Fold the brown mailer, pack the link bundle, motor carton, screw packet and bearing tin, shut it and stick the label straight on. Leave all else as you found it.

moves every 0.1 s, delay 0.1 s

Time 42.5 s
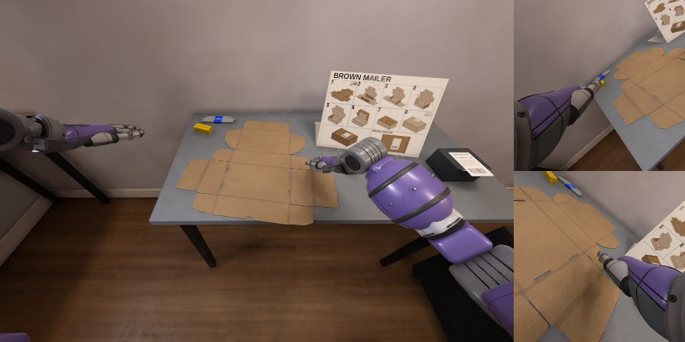C549 R555621347501599489490511599028t555604574i526640601m505654602r482645597e592576262 L414580332505600504481505402027t555396574i526360601m504346602r482355597e376550238 E500549

L529546538498507502500
L529545539498507503500
R500500500 L530545540497507503500
L529544539495506504500
L530545538495506505500
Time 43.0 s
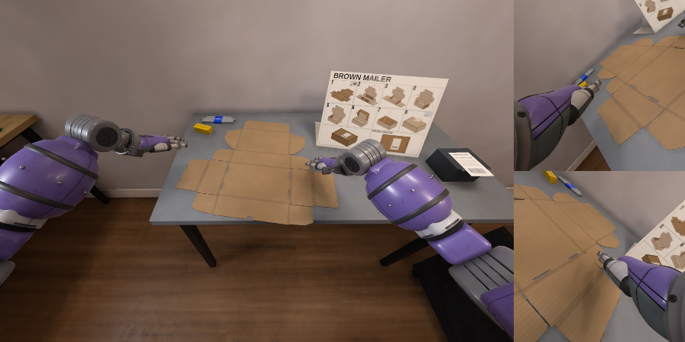C549 R555622347501599489490511599028t555604574i526640601m505654602r482645597e592576262 L429604352502600497468498405027t555396574i526360601m504346602r482355597e393567259 E500549

L524540531496505504500
L518536522497504503500
L509523512499502502500
L503510505
L500502501
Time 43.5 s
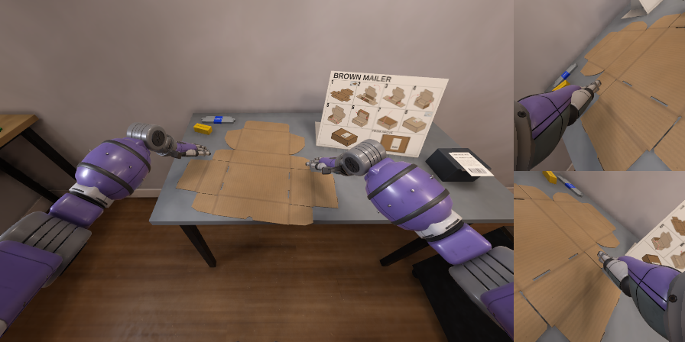C549 R555622347501599489490511599028t555604574i526640601m505654602r482645597e592576261 L438622364496599490462489408027t555396574i526360601m504346602r482355597e410572275 E500549

hold
hold
R499506500 L500506499
R498516498 L501516498
R497523497 L502523497
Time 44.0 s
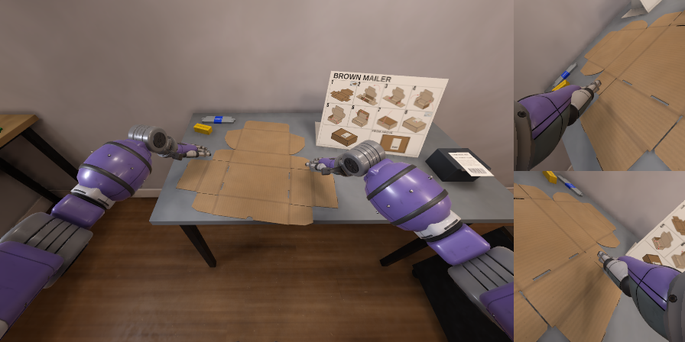C549 R554623347501599489490511599028t555604574i526640601m505654602r482645597e592577262 L438624364496599491462490408027t555396574i526360601m504346602r482355597e411572275 E500549

R498524497 L502523497
R498519497 L501519497
R497515497 L501515496
R497509498 L501508497
Ri501503496m500499501 L501506498i501497496
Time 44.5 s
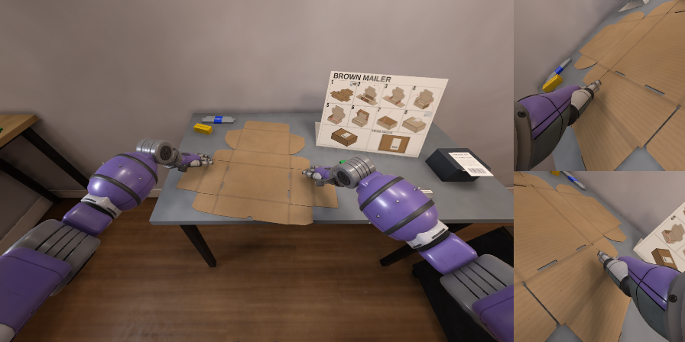C549 R553633346500600491491509599029t555604574i525642600m504655601r482645597e590580260 L439633362496600492462491408028t555396574i526359600m504346601r482355597e413575274 E500549

R499505499i502502497
Ri503502497 Li502498497m501502502
Ri503502497m501497503 Li502498496m501502503
R499502496i503502496m501497504 L503501495i502498496m501503503
R498499491497498499500i504502496m501496504 L506498487i502498496
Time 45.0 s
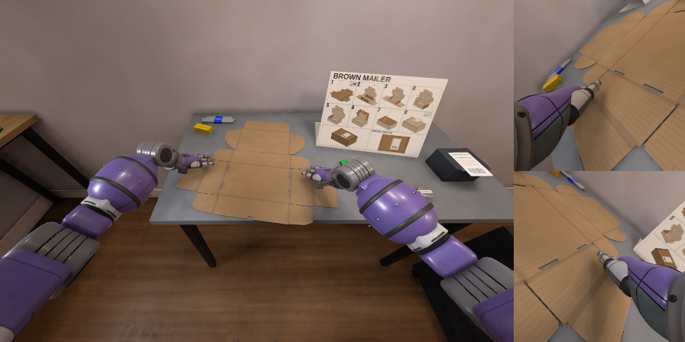C549 R553633345500600492491508599030t555604574i525643598m504655600r482645597e590581259 L439633362497600493463492408029t555396574i526357598m504345600r482355597e413576273 E500549

R499498488i504501496m501496505 L505497482498499501500i503499496m502504504
R500498488498498500500i502501496 L502498481498498501500
R502499487499497500500i499500499m502496504 L501499478498498500500i500500499
R502500485499496500500i498499502m501496504 L500500473499497500500i498501502m501502503
R502501481499496500500i498499502m501497503 L501501467499497500500i498500502
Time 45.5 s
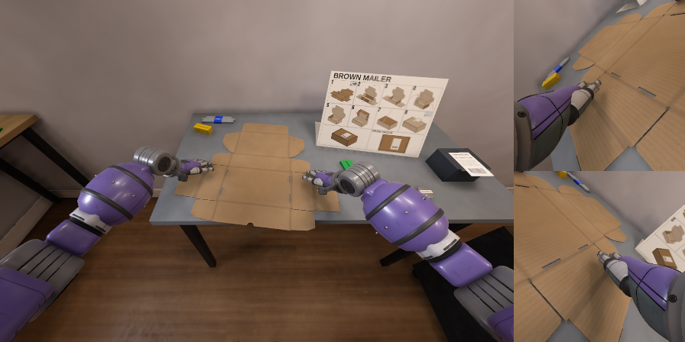C549 R553632339501600491487509599030t555604574i528644595m505653602r482645597e593580255 L441632352497600491465490407029t555396574i528356595m505347602r482355597e408578266 E500549

R502501480499496500500m501497504 L501501465499496500500i499500501
R502501481499496500500e513493489 L501501465499496500500m500502502
R501501482499496500500m501497503 L501501466499496500500
R501501483499496500500 L501501470499497500500
R501501485498497500500 L501501473499498500500
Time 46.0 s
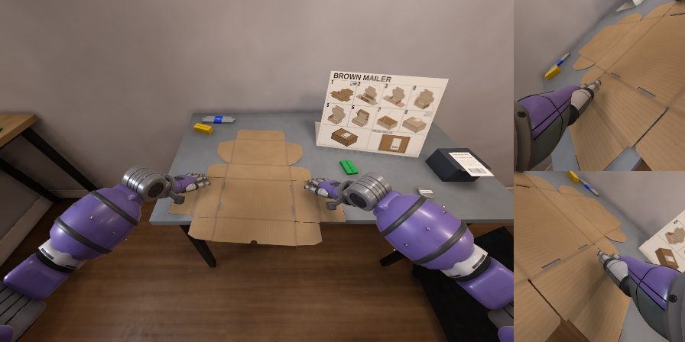C549 R554632329502600491480509598029t555604574i527643597m505653603r482645597e599577248 L441632334497600491472491404029t555396574i527356597m504347602r482355597e400580251 E500549

R501501488498498500500 L500500478499498500500
R501501490499498500500 L500500482499498500500
R501501492 L501501487
R501501494499498500500m500497504 L501501489499499500500
L500501493
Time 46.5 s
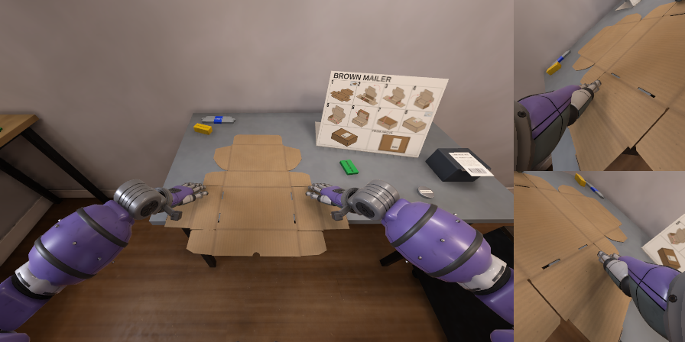C549 R554632324502600491477510597029t555604574i527643597m505653602r482645597e602575244 L441632325498600491475491404029t555396574i527356597m504347602r482355597e396580242 E500549

R500501498
hold
hold
R500499500 L499499500m500501501
R499488500 L495490504500501500500
R497478499 L491481509500503499500
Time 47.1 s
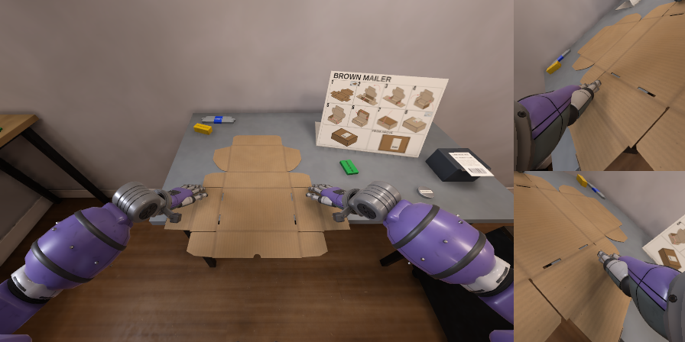C549 R554632323502600490475510596030t555604574i527643597m504654602r482645597e603575243 L441632323498600490476490403029t555396574i527356597m505347602r482355597e395579241 E500549

R493479496500498500500m501500500 L489484512501507498500
R488488489499495499500m500502497 L488494512502511498500m500499499
R478494478499491499500m500503497 L487501512503515497500
R468497468499487500500 L485503514503517496500
R464500463499486500500 L484504514503517495500
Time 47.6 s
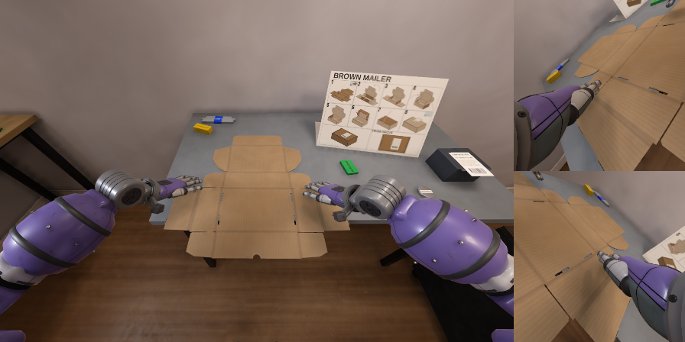C549 R549624318504599490469511594029t555604574i527643597m505653603r482645597e604573243 L436627328499600493460494408029t555396574i527356597m505347602r482355597e391573244 E500549

R463500463499486500500 L483503515504517495500
R462501462499486500500m500501499 L484504515504517496500
R462500462499485500500m499500500 L484504514504517496500
R463500461498485499500 L484504514504518496500
R465501463498486499500m500499500 L484504515504518496500
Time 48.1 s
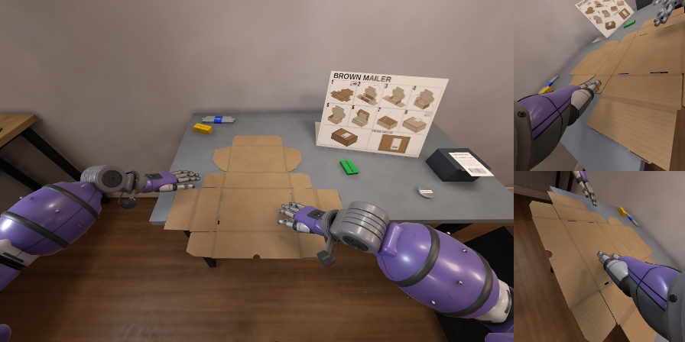C549 R529624298507599490445512583030t555604574i527643597m505654602r482645597e601578240 L427629336506600499434503425029t555396574i527356597m505347602r482355597e390570250 E500549

R469502469499488500500 L485505515504517496500
R476504477499491500500 L487505513504515496500
R486507486499495500500 L491507509503512496500
R494510493 L496510506502508497500
R498514497500499500500 L501518504503504496500
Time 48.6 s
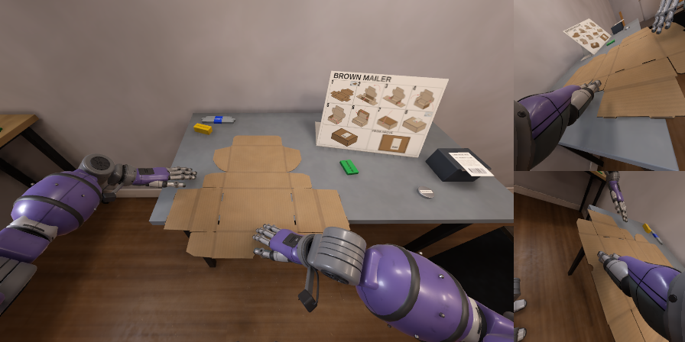C549 R515626284510599490431514571029t555604574i527643597m504653602r482645597e595584240 L421631343515599503416514447029t555396574i527356597m505347602r482355597e398572261 E500549

R499516499 L503523502503501496500
R500516500 L503518500502500497500
R500515500m500499501 L503507501
R501511500m500499502 L510502501501500500500
Rm500500501 L520502501501500499500
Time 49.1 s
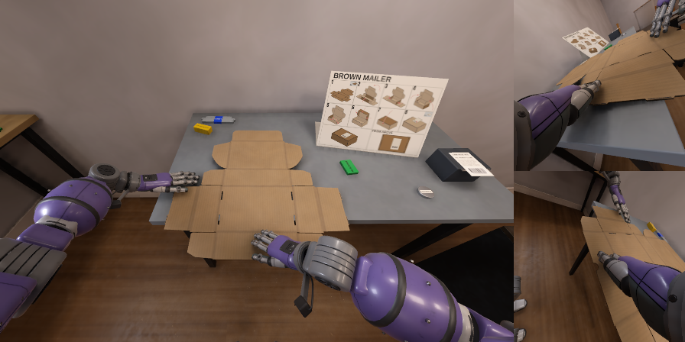C549 R514633283510599491430514570030t555604574i527643597m505654601r482645597e594585237 L422639345521598506415521451029t555396574i527356597m505347602r482355597e403574266 E500549

Rm500499502 L523503501501500498500
R500500501m500498503 L520503501501500498500
R499488503m500498503 L511502501
R498475506497500498500m500497503 Lt500501501i500499499
R495471516494500494500 Li501499499
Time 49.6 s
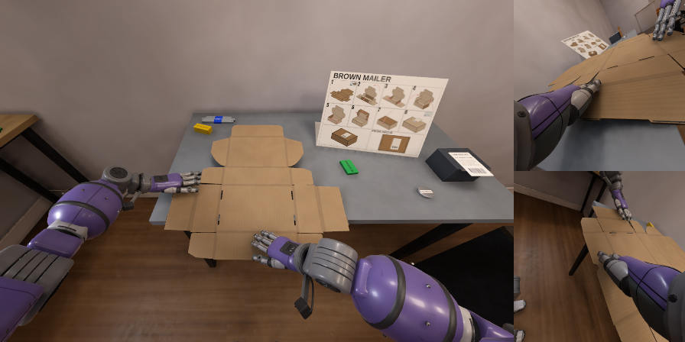C549 R514632283509599491430513570030t555604574i527643597m504654602r482645597e594585237 L431640345524597508416524452029t555396574i526356597m505347602r482355597e405577264 E500549

R491476525490500490500 Li501499498
R486479533487500488500m500501498e460504560 L500500500i501500499
R484479537487500487500 Li500499498
R484479539487500486500m500501499 Li500500499
R485480538487500487500e459477558 Li500501500
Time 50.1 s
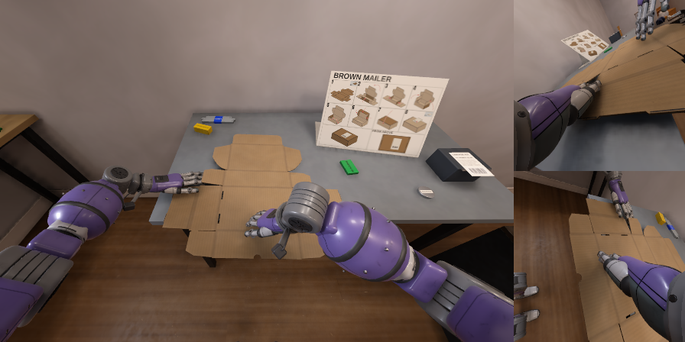C549 R510619296526593474434536566029t555604574i527643597m504653602r482645597e578586261 L431640345523597507416524452030t555397575i527356596m505347602r482355597e405577263 E500549

R487485532488500489500e470470550 Li500501501
R490489527491500491500e477471538 Li500498499
R494497517494500494500e485481522
R497503509498500497500e494489511 Li500500501
R499510504499500499500e500494505 Li500501500
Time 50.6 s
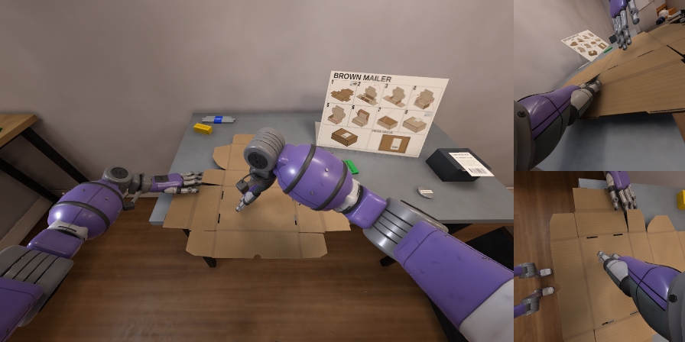C549 R505612311542580457444560556029t555604574i527643597m504653602r482645597e562574284 L431640345523597508416524452030t555397575i527356596m505347602r482355597e405577263 E500549

R499514502e501498501 Lt500499500i500499499
R500518501e501503498 Li500499499
R500518500 Li500500499
R501513499m500501499 Lt501500500
Lt500500499i501499499
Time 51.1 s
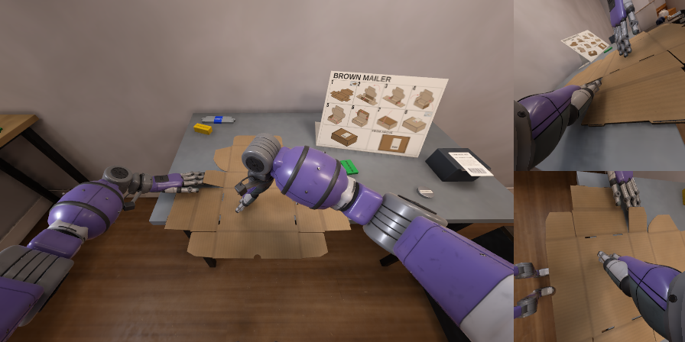C549 R504617313542581458443559557028t555604574i527643597m505651604r482645597e563573285 L431640345523597508416524452029t555396575i526357597m505347602r482355597e405577264 E500549

Lt500500499i501500500
Rm500503496 Lt499500500i501500500
Rm499504495 Lt498499501
R501509500
Rm499505495 L499500503i500499498
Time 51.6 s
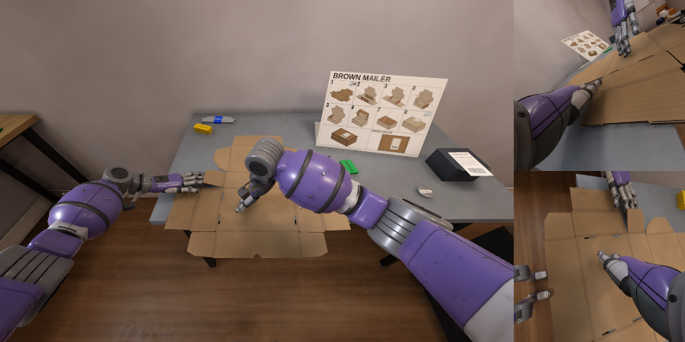C549 R504618313540583460442556559028t555604574i527643597m505651604r482645597e564574284 L431640345524597508416524452029t556396574i527357598m505347602r482355597e405578264 E500549

Rm499506494
hold
hold
Rm499503496 Li501498498
hold
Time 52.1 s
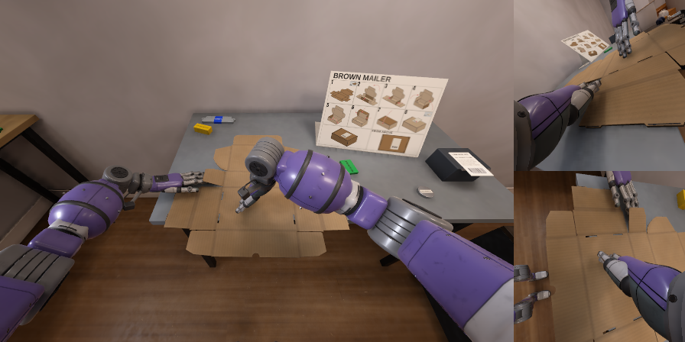C549 R504619313540583460442556559030t555604574i527643597m504654601r482645597e564574284 L431640345524597508416524452029t555396575i527357597m505347602r482355597e405577264 E500549

L499495503499501502500i501499499
Rm499502498 L499484504498501507500i500500501e488490499
L503476504499501508500e484488496
Rm500501499 L511473502501500505500
L520474501501500503500i500499498
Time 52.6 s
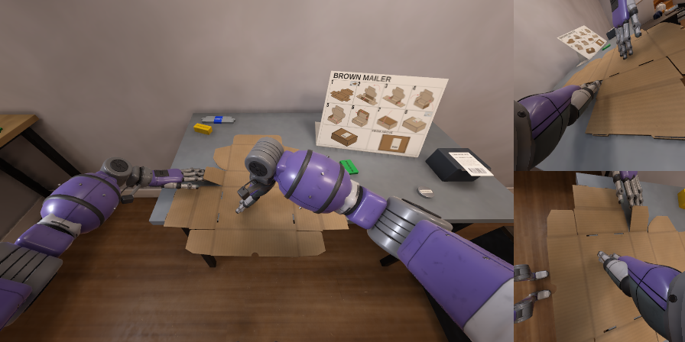C549 R504619312540582460442557558031t555604574i527643597m504656599r482645597e564574284 L431634346516599506414517452029t555396575i527356597m505347602r482355597e402574264 E500549

L527476501500500503500i500499499
L532482501498500504500
Rm500500499 L536488500496500506500i501499498
Rm500499500 L537497500496500507500
L535507501496500507500
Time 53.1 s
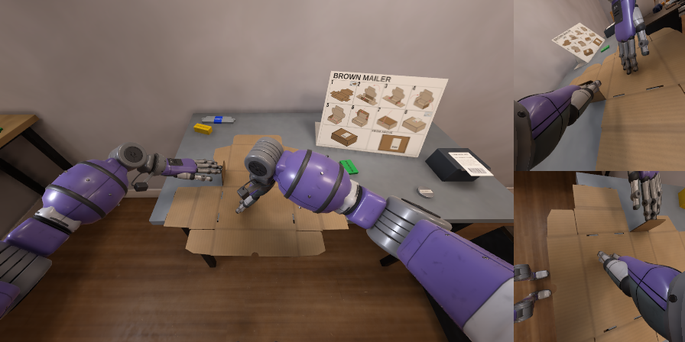C549 R504619313541582460442557558031t555604574i527643597m504657598r482645597e564574284 L445623346507600504413508452029t555396575i526357598m505347602r482355597e400572265 E500549

Rm500498502 L529518501497500505500
Rm500496505 L523527501
Rm500495506 L508518500
Rm500494507 L486494500
L470474501
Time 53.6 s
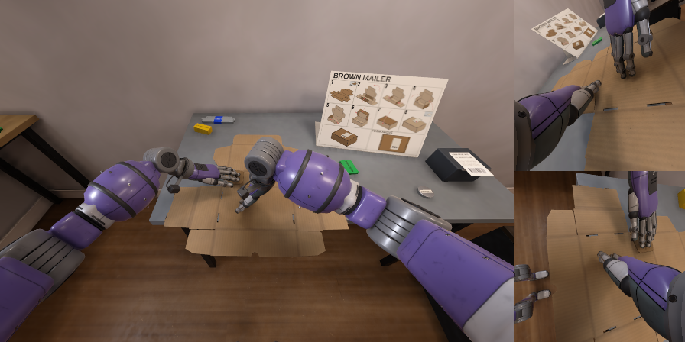C549 R504619313540582460442557558031t555604574i527643597m504656598r482645597e564574284 L458631345500600500413500451028t555396575i527358600m504346602r482355597e408576269 E500549

Rm500494507 L465470500500501500500
Rm500494508 L463475496500502500500
Rm501494508 L460483492499503500500
Rm500496505 L457490488499504500500
Rm500494507 L457494487499504500500
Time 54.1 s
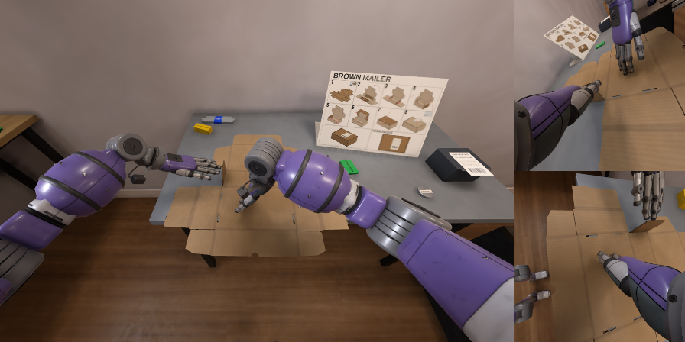C549 R503619313540582460442557558031t555604574i527643597m504656599r482645597e564574284 L440618343500600501411500454028t555396575i527358600m504346602r482355597e397568265 E500549

L460499478499506499500
Rm500493508 L471507465498508497500e479490473
L479512457498510496500e480491469
R502507498495500495500 L481513454498511495500e482491468
Rm501492508 L482515453498511495500
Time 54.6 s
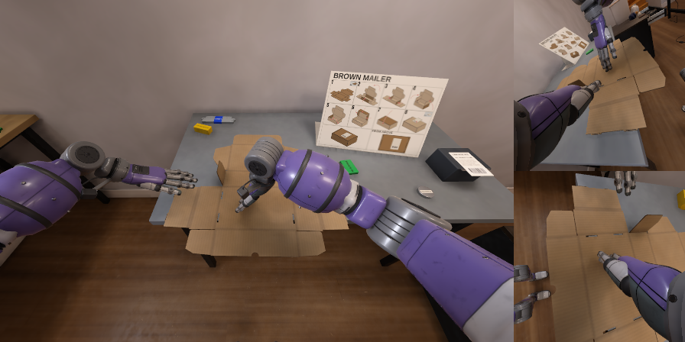C549 R503619313540582460442557558030t555604574i527643597m504655600r482645597e564574284 L423619329503600499406503465028t555396575i527358600m504346602r482355597e386563252 E500549

Rm500492509 L483516454498510496500
L485519455498509497500
Rm500492509 L488524455498508497500
L493528461499507498500
L497533468499506498500
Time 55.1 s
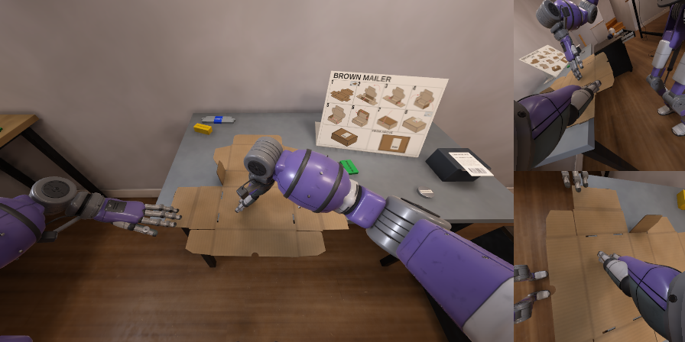C549 R503618313540582460442557559030t555604574i527643597m504655600r482645597e564574285 L415628304510599496402509482028t555396575i527358600m504346602r482355597e379558237 E500549

Rm500491509 L503534479
L508532490
Rm500490510 L513524498
L518514501
L518504501
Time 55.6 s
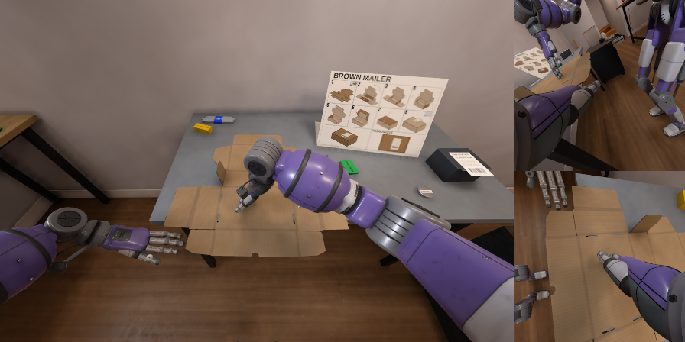C549 R503618313540582460442557559030t555604574i527643597m504654601r482645597e564574284 L417644294512599494401511487028t555396575i527358600m504346602r482355597e383565233 E500549

Rm500490510 L515498500
Rm500490511 L511492500501500499500e496494500
L507485501502500497500
L506476501503500496500
L510468500504500497500
